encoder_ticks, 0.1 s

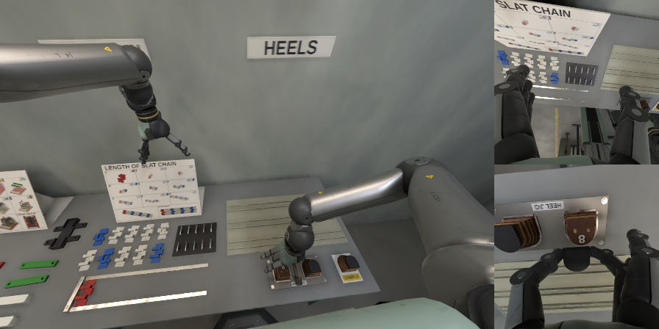R joints 76 43 -116 128 -67 -30 83, 312 -187 888, 1 1 -100, 4 100 1, 35, tips 0 -28 144, 23 78 146, 0 24 146, -23 84 143. L joints 122 21 -128 72 -75 36 -134, 640 221 1197, 0 0 -100, 0 -100 0, 126, tips 0 76 145, 23 -74 147, 0 -74 147, -23 -74 147. Torso joints 862. Base. Camera 137 -12 1593, 71 -10 -69, -14 -99 0
2918,2541,730,3510,1289,1712,2995,35,0,-28,144,23,78,146,0,24,146,-23,84,143,3431,2283,588,2862,1194,2455,519,126,0,76,145,23,-74,147,0,-74,147,-23,-74,147,862,0,0,2048

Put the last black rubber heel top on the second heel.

2913,2514,716,3530,1284,1691,3043,20,0,-13,140,23,78,146,0,1,138,-23,89,140,3431,2283,588,2862,1194,2455,519,126,0,76,145,23,-74,147,0,-74,147,-23,-74,147,862,0,0,2048
